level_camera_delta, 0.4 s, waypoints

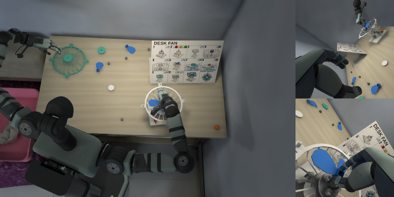R 143 1380 529, 0 100 3, -17 -3 99, 6, tips 13 25 104, 14 49 105, 6 38 52, -9 36 47. L -429 1267 748, 39 92 0, -92 39 2, 52, tips 12 -7 104, 20 -72 105, 5 -72 105, -8 -34 55. Base. Camera 1580, 5 93 37, 100 -5 0

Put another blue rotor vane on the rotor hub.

R500503499500500500494t501510497i501491497m500500500r500500500 L500500500500500500501t500500500i500501500m500500500r500500500 B500500500
